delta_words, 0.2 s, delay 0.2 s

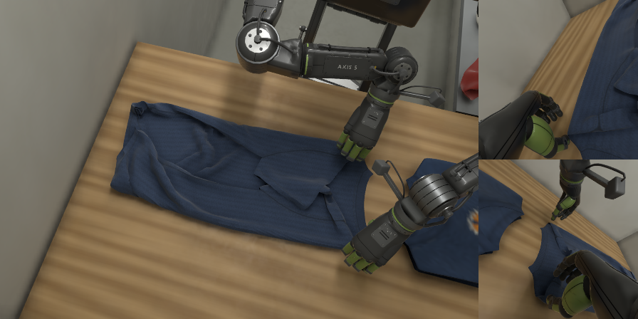R 299 911 396, -1 100 0, -46 0 -89, 34, tips 15 22 124, 21 71 126, 4 71 126, -13 71 122, -28 74 109. L 269 912 160, 1 100 0, 77 0 63, 34, tips 15 -22 124, 21 -72 125, 4 -71 125, -13 -72 122, -28 -74 109. Base. Camera 970, 1 93 37, 100 -1 0

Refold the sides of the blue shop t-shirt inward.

R down 5 away 1 tipaway 0 close 1t500500500i500500500m500499500l500500500 L left 1 down 6 away 1 open 1t500500500i500500500m500500500r500500500l500500500 B500500500
